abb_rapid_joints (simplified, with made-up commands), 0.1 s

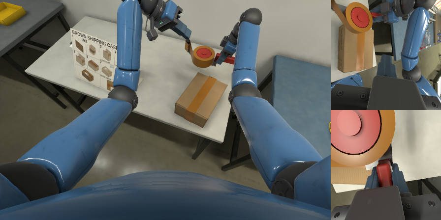R joints 11 52 62 13 -110 -73, 704 -284 1018, 9 20 -98, 93 -38 1, 26. L joints -13 51 92 53 -112 18, 603 -78 1231, 5 -78 -63, -52 -56 64, 0. Torso joints 674. Base. Head 0 61. Camera 96 0 1582, 48 0 -88, 0 -100 0
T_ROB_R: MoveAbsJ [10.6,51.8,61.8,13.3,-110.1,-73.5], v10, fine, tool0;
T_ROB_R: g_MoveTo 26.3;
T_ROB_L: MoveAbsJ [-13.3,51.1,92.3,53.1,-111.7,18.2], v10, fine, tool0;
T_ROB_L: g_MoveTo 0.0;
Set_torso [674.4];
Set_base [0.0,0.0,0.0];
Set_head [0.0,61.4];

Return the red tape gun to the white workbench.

T_ROB_R: MoveAbsJ [10.7,51.8,62.0,13.9,-110.3,-73.3], v150, fine, tool0;
T_ROB_R: g_MoveTo 0.0;
T_ROB_L: MoveAbsJ [-13.2,51.0,92.4,53.2,-111.7,18.2], v150, fine, tool0;
Set_base [14.0,10.5,0.5];
Set_head [0.1,61.3];
